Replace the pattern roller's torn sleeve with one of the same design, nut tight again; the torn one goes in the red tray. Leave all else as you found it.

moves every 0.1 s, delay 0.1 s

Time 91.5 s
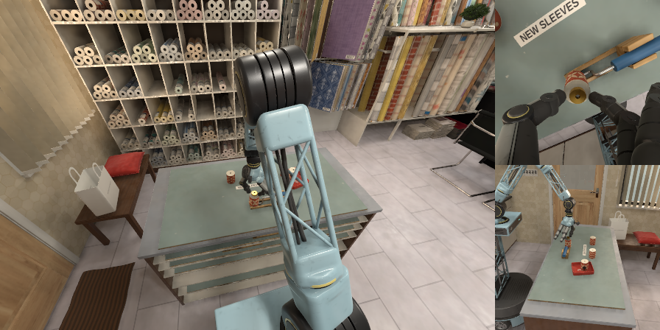C540 R510679413504600499597496475039t500468676i530622660m500530678r470625657e510525336

R501500499500448501500
R500499499500448501500i500503498
R500500500500449501500e525497503
R500500500500450501500
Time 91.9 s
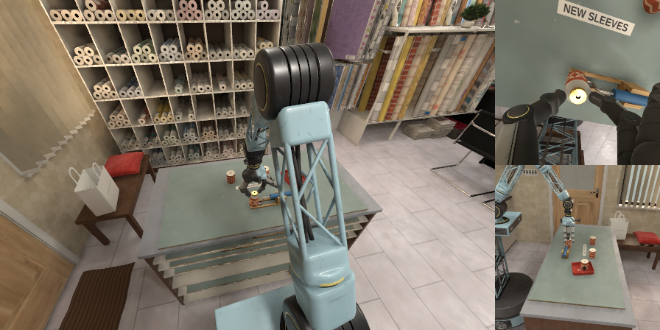C540 R510679413503600502588496547039t500468676i530623658m500530678r470625657e519523336

R501500500500451500500
R500500500500451500500
R500500500500451501500
R501500500499451501500
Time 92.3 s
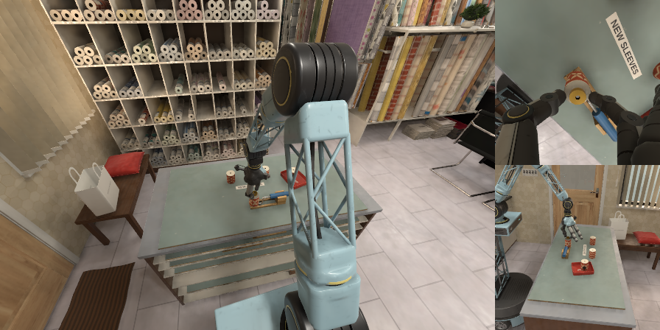C540 R510679413502600503536496593039t500468676i530625657m500530678r470625657e528523338

R501500499499451501500
R500500499500451501500
R500500500500451501500
R501500500500451500500e528505507
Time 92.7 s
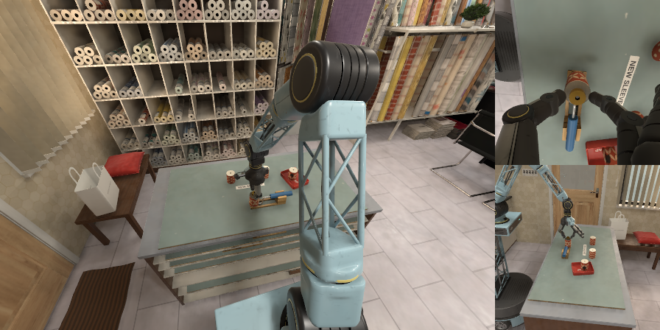C540 R510679413499600503467497594039t500468676i530625657m500530678r470625657e538523339

R500500500500450500500
R501500500500450501500
R500500500500450501500
R500501501499450501500
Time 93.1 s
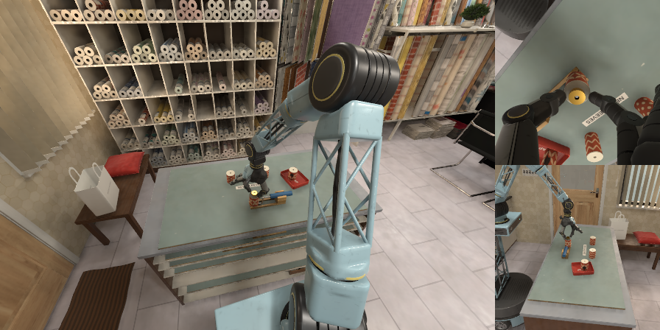C540 R510679413497600502413497549039t500468676i530625657m500530678r470625657e549525342

R500500501500449500500
R501500500500448500500
R500500500500448501500
R500500500499449501500
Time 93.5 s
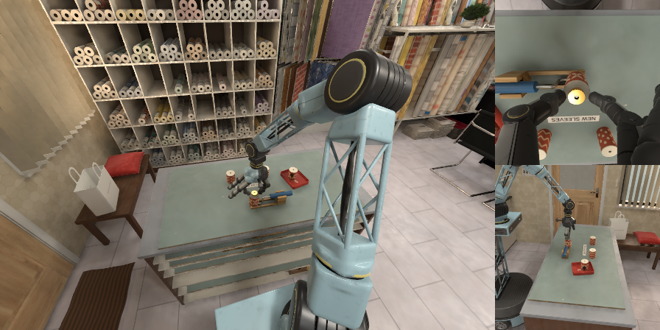C540 R510679413497600499403497477039t500468676i530625657m500530678r470625657e559529346

R500500501500449500500
R500500500500449500500
R500500500500448500500e526516511
R500501500500448500500
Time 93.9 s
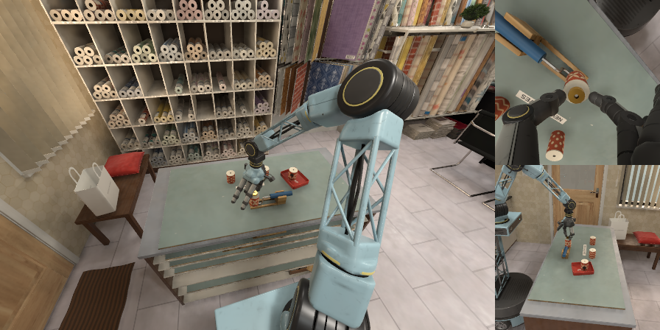C540 R510679413498600497443496418039t500468676i530625657m500530678r470625657e569534350

R500501500500449501500
R499500499500449501500
R500500500500449500500
R500500500500449500500
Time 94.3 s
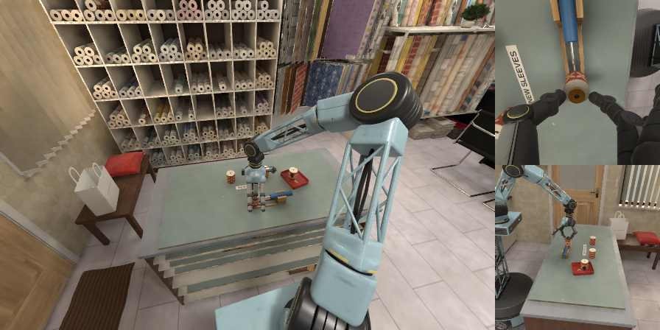C540 R510680413500600496514496401039t500468676i530625657m500530678r470625657e579541353

R499500500500450500500e521520509
R500500500500461500500
R500500500500480500500
R499500500
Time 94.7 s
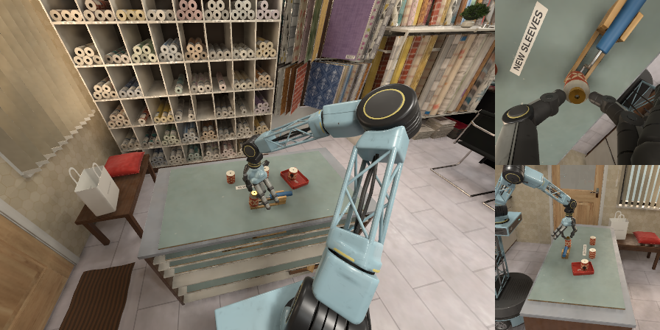C540 R510680413502600497569496428039t500468676i530625657m500530678r470625657e586549357

hold
hold
hold
R500500500500502500500t500501500m500498500
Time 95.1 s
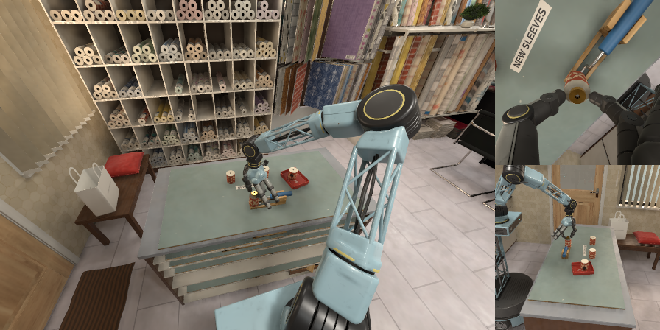C540 R510680413502600497570496428039t500468676i530625657m500530678r470625657e587549357

R500500500500503500500t500505500m500495500
hold
Rt500505500m500495500
Rt500504500m500495500
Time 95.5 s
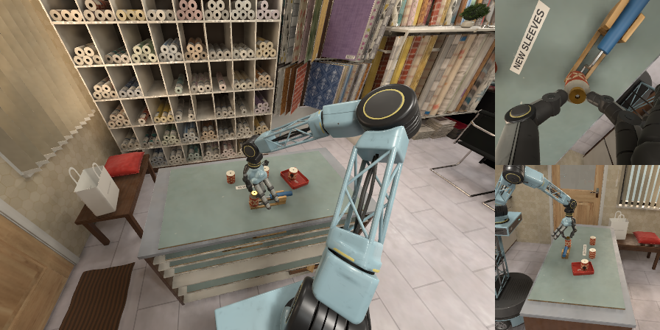C540 R510680413502600497568496426031t500472676i530625657m500526678r470625657e587549357

Rt500504500m500495500
Rt500501500m500497499
R500500500500503500500t500506498i500495504m500490496r500497502
R500500500500519500500t500510496i500493506m500483493r500493506
R500500500500537500500t500512496i500492506m500482493r500493506
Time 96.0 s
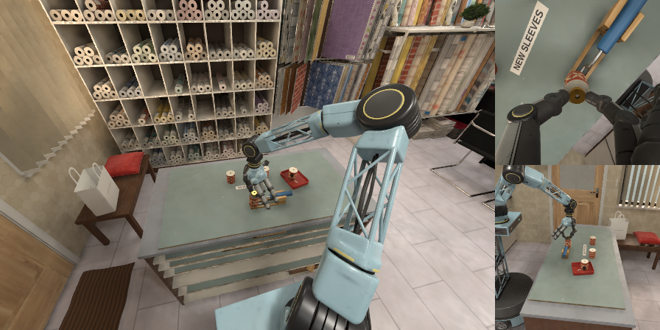C540 R510680413502600497565496424025t500474676i530622659m500523678r470622659e587549357

R500500500500548500500t500512496i500492506m500482494r500492506
R500499500500551500500i500492506r500492506
R500499500500552500500i500492505r500492506e480483491
R500499500500552499500i500492505r500492505
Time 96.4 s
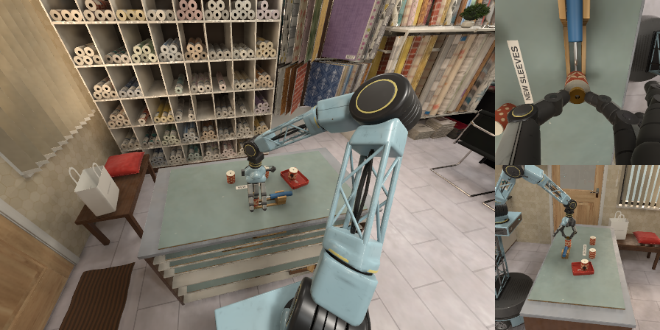C540 R510680413500600496503496400024t500475675i530613666m500522677r470613666e579542354

R500500500500552499500i500492505r500492505
R500500500500551500500i500492505r500494504
R500499499500551500500i500492505r500493504
R500500499500551500500i500491504r500495503
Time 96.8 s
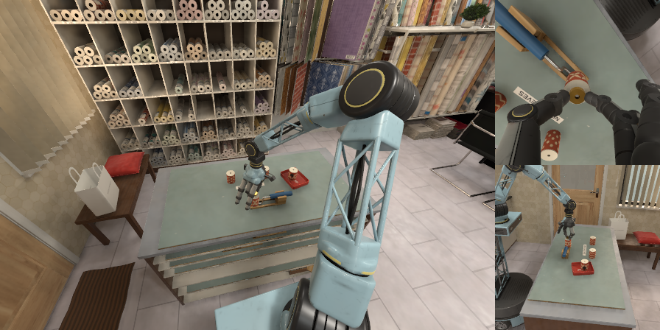C540 R510680413498600497434496425024t500475675i530603672m500522678r470605672e570535350

R499500499500551500500i500493503r500498501
R500499499500552500500r500498501e478489491
R500500499500552500500
R499500500500551499500
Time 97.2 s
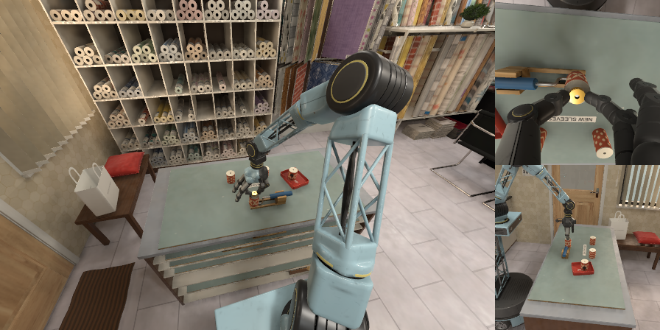C540 R510680413496600500401496489024t500475675i530595676m500522678r470600674e560529346

R499500499500551499500
R499500499500551500500
R500500499500550500500
R499500499500549500500
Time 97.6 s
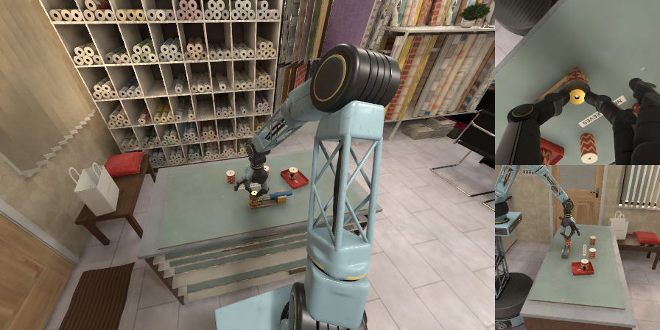C540 R510679413497600502419496558024t500475675i530595676m500522678r470600675e549525343

R498500499500549499500
R499500499500549499500
R499500500500549500500
R499500499500549500500
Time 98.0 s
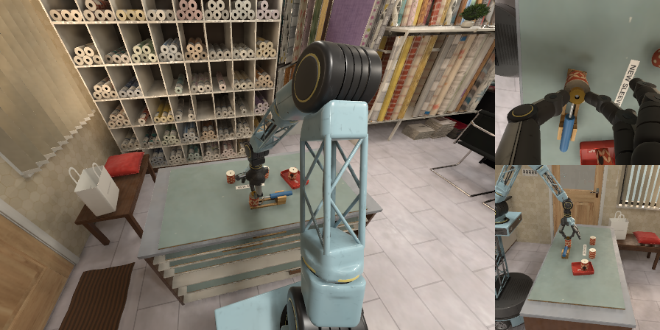C540 R510679413499600504476496597024t500475675i530595676m500522678r470600675e539523340

R499500499500549499500
R499500499499549499500e479500497
R499500500499550499500
R500500500500550500500
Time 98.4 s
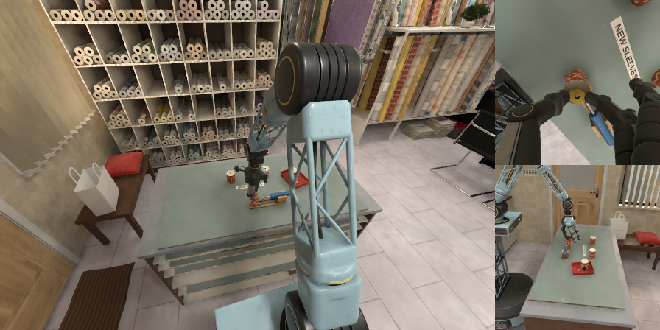C540 R510679413501600503545497589024t500475675i530595676m500522678r470600675e530523338

R498500499500551499500
R499500499500551499500
R499500500500551499500
R499500500500551499500
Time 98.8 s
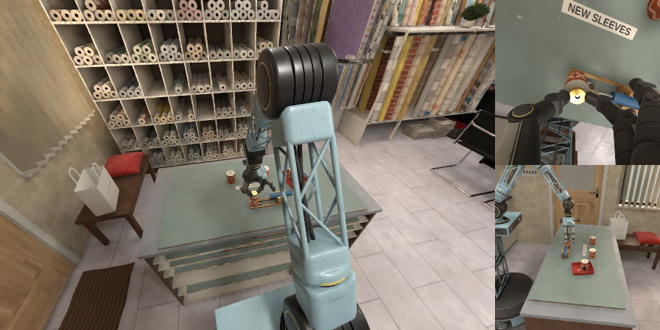C540 R510679413503600501593497537024t500475675i530595676m500522678r470600675e520523337

R499500500500552499500
R499500500500552499500
R500500499500553500500e482504499
R500500499500554500500
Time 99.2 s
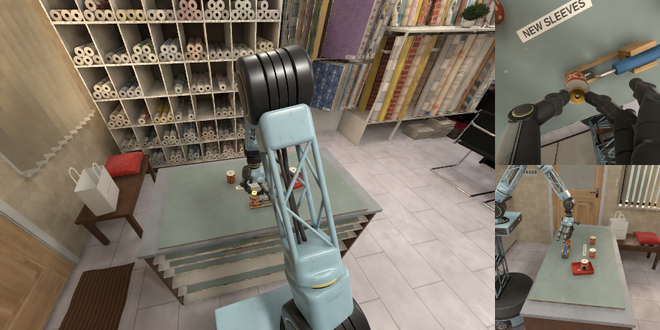C540 R510679413503600499593496464024t500475675i530595676m500522678r470600675e511525336

R500500500500554499500
R500500500499554499500
R500499500500554499500
R500499500500545500500t500506498m500490497
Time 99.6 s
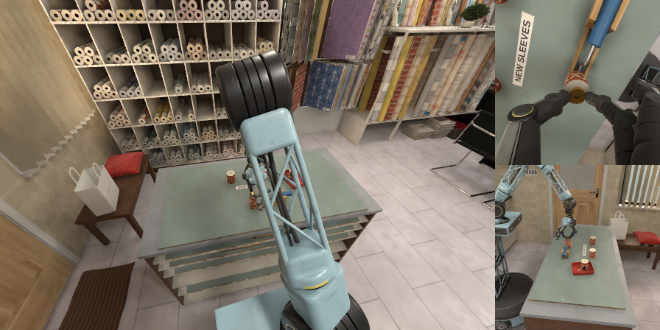C540 R510679413501600496541496409024t500475675i530595676m500522678r470600675e503527335

R500499500500525500500t500501500m500499500
R500500500500509500500t500499500m500501500
R500500500
Rt500499500m500500499
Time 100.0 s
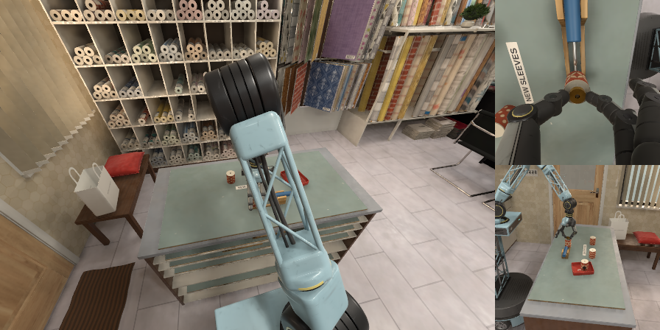C540 R510679413500600496509496400027t500474676i530595676m500524678r470600675e498529334

Rt500499500m500501500
Rt500496500m500504500
Rt500493500i500514493m500507500r500512493
Rt500495500i500517491m500505500r500518488
Ri500517490r500518487
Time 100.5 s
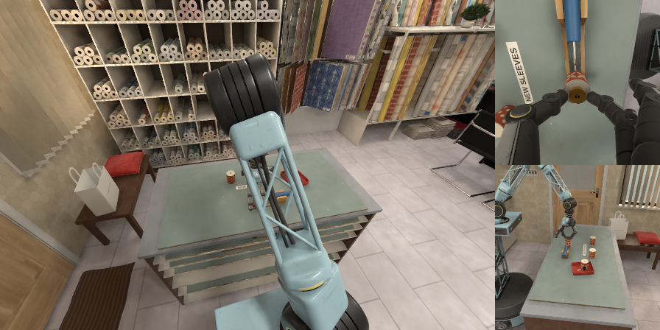C540 R510679413500600496509496401034t500470676i530598675m500527678r470602673e498529334

R500500500500490500500i500516489r500512491
R500500500500470500500i500513490r500509493
R501499500500453500500i500509493
R501499500500446501500i500505496r500503497
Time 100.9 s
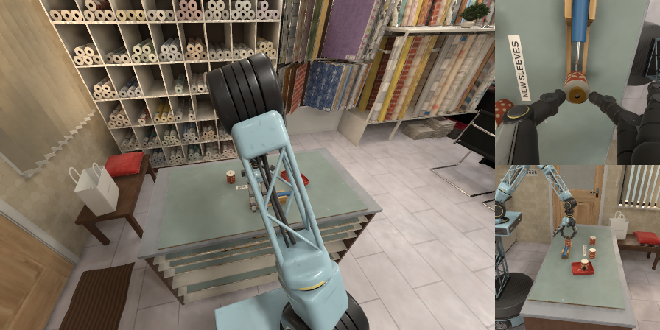C540 R510679413501600496527496404039t500467676i530620661m500530678r470622660e500528335

R500499500500446501500
R500500500500446500500
R500500500500446500500r500504496
R500500499500447501500i500501499
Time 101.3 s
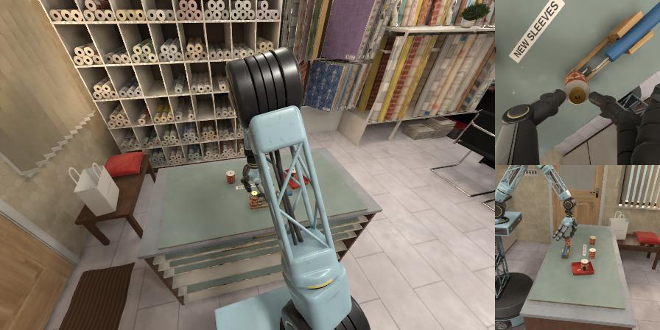C540 R510679413503600498587496450039t500467676i530624658m500530678r470621660e508526335

R500500499500448501500
R500500499500448501500
R500499499500448501500i500502498r500504496
R500499500500449501500
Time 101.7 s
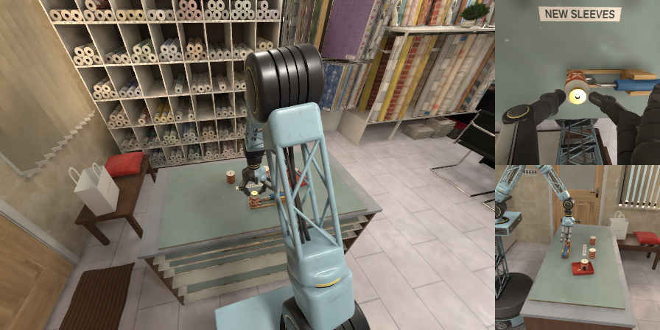C540 R510680413504600501597496524039t500467676i530623658m500530678r470622659e516524336

R501499500500450500500
R500500500500451500500
R500500500500451501500
R501500500499451501500
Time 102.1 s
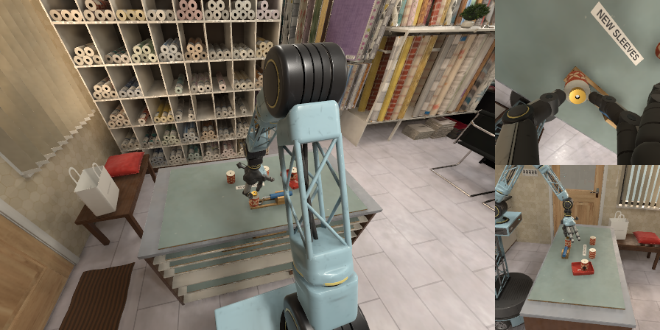C540 R510679413503600503557496582039t500467676i530623659m500530678r470622659e525523337

R501500499499450501500
R500500499500450500500e527502505
R500500500500451501500
R501500500500451501500
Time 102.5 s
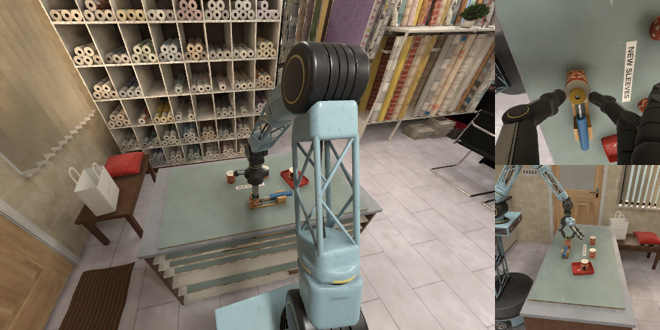C540 R510679413500600503489497599039t500467676i530623659m500530678r470622659e535523339

R501500500500451501500
R500500500500451500500
R500499501500450500500
R500500501499449500500
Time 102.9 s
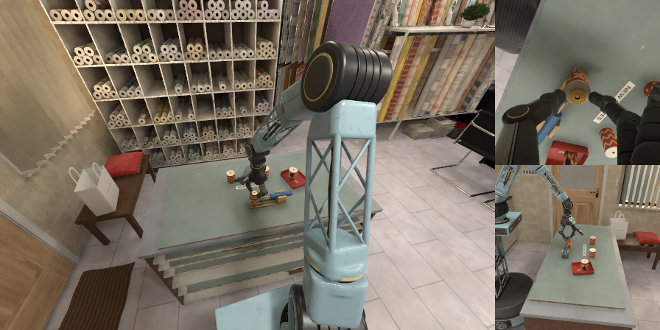C540 R510679413498600503427497568039t500467676i530623659m500530678r470622659e545524341

R501500500499449501500
R500500500500449501500
R500500500500448501500
R500500500500448500500
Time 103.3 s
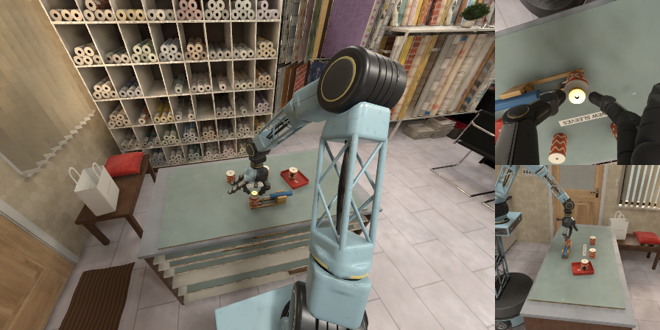C540 R510679413497600500400497502039t500467676i530623659m500530678r470622659e555527344

R500500501500449500500
R500500500500462500500e521511508
R500500500500481500500
hold
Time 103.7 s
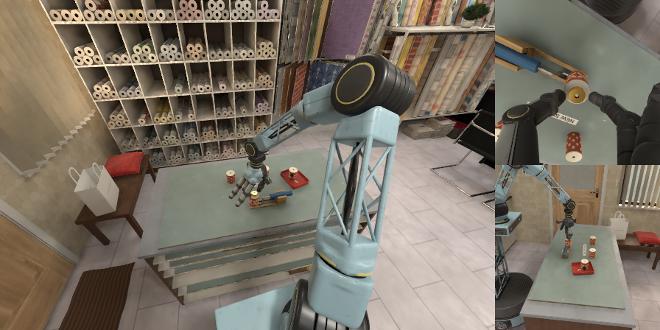C540 R510679413498600498421497438039t500467676i530623659m500530678r470622659e565532348

hold
Ri500502498m500499500r500503497
R501500501t500504500m500496500
Rt500505500m500495500
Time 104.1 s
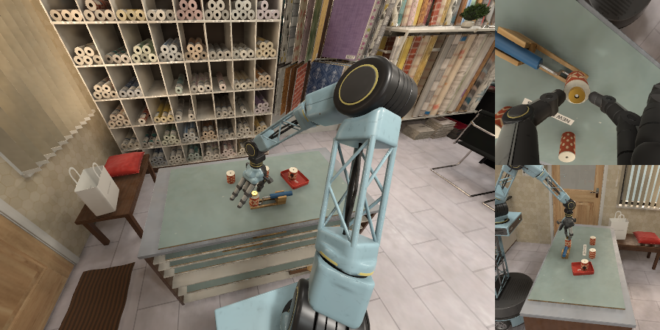C540 R510679413498600498424497435039t500467676i530623659m500530678r470622660e566532348

R500500501t500505500m500495500
Rt500505500m500496500
Rt500502500i500501499m500497499r500502498
Ri500499500m500497499r500501499
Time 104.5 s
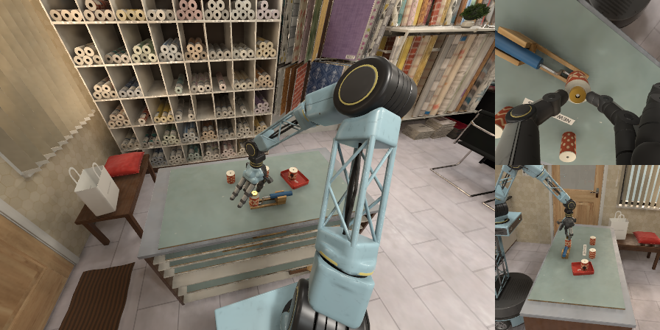C540 R510679413498600498424497435029t500473676i530622659m500525678r470621660e566532348

R500501500t500501500i500499501m500496499r500500499
R500502500r500500499
R500503500i500501499r500501499
hold
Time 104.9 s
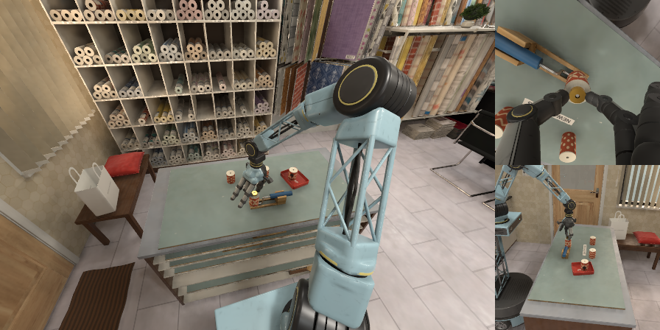C540 R510679413498600498424497435027t500474676i530619662m500524678r470617664e566532349

hold
Ri500499501
Ri500497502r500503497
Ri500498501
Rt500503499i500500499m500495499r500504497
R500500500500501501500t500507498i500497502m500490497r500504497
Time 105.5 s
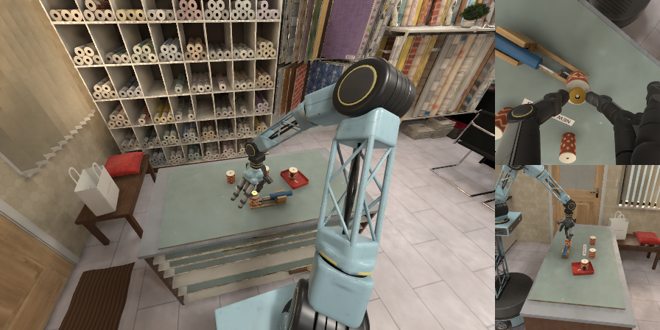C540 R510680413498600498424497435027t500473676i530617664m500523678r470615665e566533349

R500500500500506501500t500511496i500493505m500483494r500501499
R501501500500523500500t500512496i500492505m500481493r500496503
R500500500499541499500i500492505r500493505
R500500499500550499500i500492505r500492505
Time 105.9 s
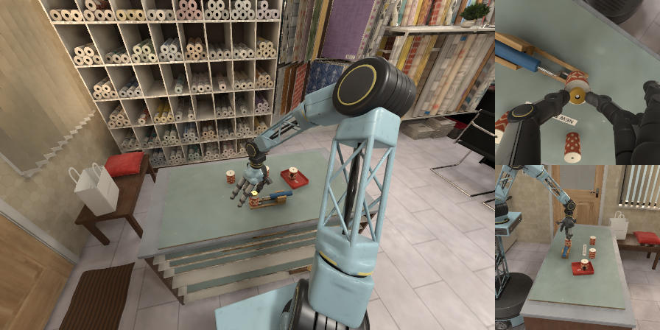C540 R510680413497600498416496446024t500475675i530611667m500522677r470616665e564532348

R500500499500552500500i500492504r500493505
R500500499500552500500i500492504r500493504
R500500500500551500500i500493504r500494504
R499500500500550499500r500497502
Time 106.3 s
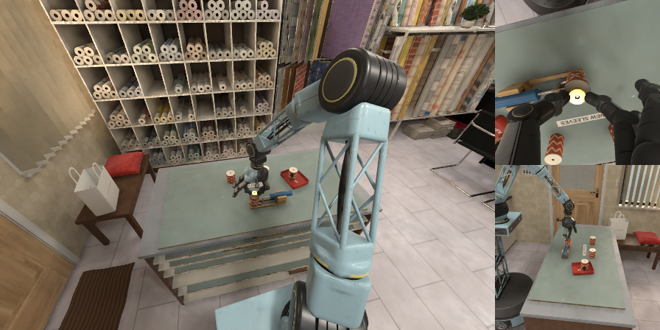C540 R510680413496600500401496516024t500475675i530601672m500522677r470607671e554527345

R499500499500550499500i500495503r500497502
R499500499500550499500r500499500
R499500499500550500500
R499500500500550500500
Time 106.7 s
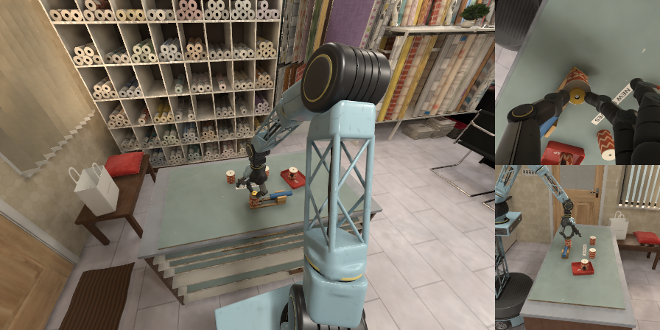C540 R510680413498600502436497577024t500475675i530596676m500522677r470602673e543524341

R499500500500550499500r500497501
R499500499500550499500
R499500499500550499500r500495502
R499500499500550500500r500495502e479500497
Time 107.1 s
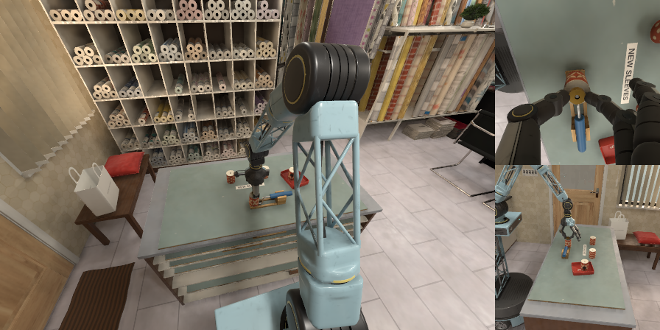C540 R510680413500600503503497600024t500475675i530595676m500522677r470600674e532523339

R498500500500550500500
R499500500499550499500
R499500499499550499500
R499500499500551499500
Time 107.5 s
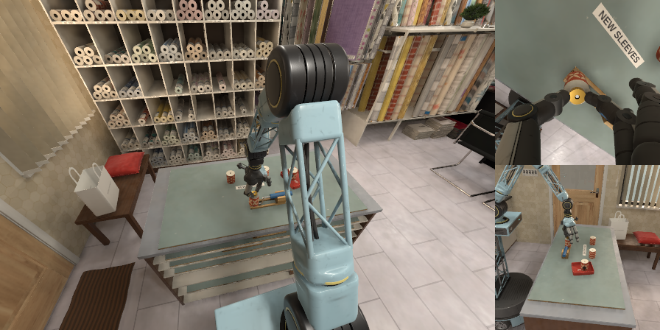C540 R510680414502600502568497573024t500475675i530595676m500522677r470596676e523523338

R499500500500552499500
R499500500500552499500
R499500500500543499500
R499500500500523500500
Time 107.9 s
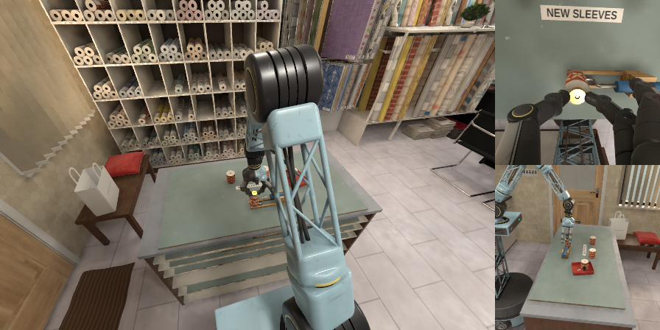C540 R510680413503600500600497508024t500475675i530595676m500522677r470595676e514524336

R500500500500507500500
hold
hold
R500501499500506500500t500515495i500501499m500477491r500501500
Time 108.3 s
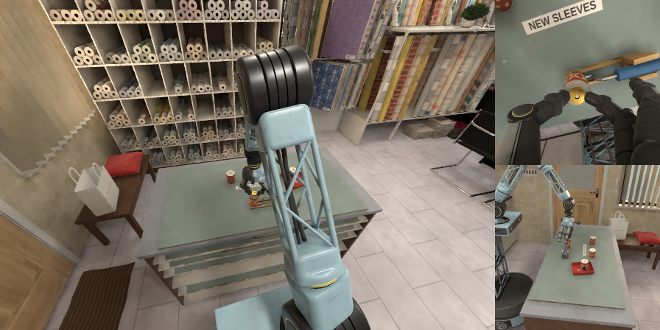C540 R510680413503600500599497487024t500475675i530595676m500522677r470595676e511525336

R500502500500512500500t500524490i500503499m500464482r500503499
R499503500500515500500t500530486i500502499m500456476r500501499
R500503500500516500500i500499500m500456475r500499500e496503502
R500503500499516500500m500455475
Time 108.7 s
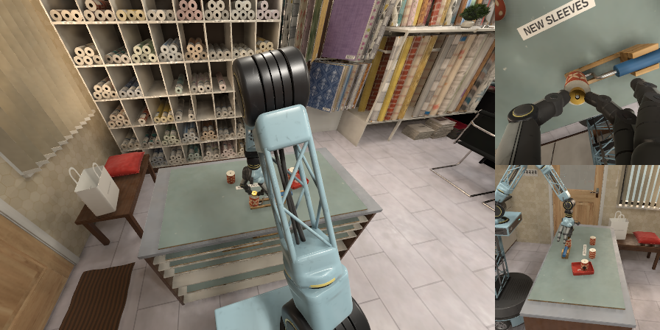C540 R510680414503600499596497474022t500476675i530597675m500522677r470597675e509526336

R500503500500516500500r500499501
R500502500500516500500r500499501
R500502500500516500500
R500502501500516500500
